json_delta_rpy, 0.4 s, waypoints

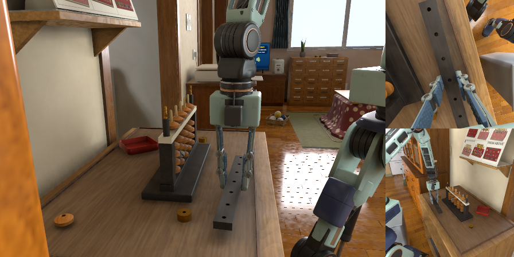R 445 -127 53, 0 0 -100, -69 73 0, 32. Base. Camera 846 346 339, -51 -81 -27, -84 54 -2

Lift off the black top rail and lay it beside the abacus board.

{"arm": {"position": {"x": -0.2, "y": -0.1, "z": -17.0}, "grip": 0.17}, "base": {"forward": 0.0, "left": -0.1, "turn_left": 0.0}}
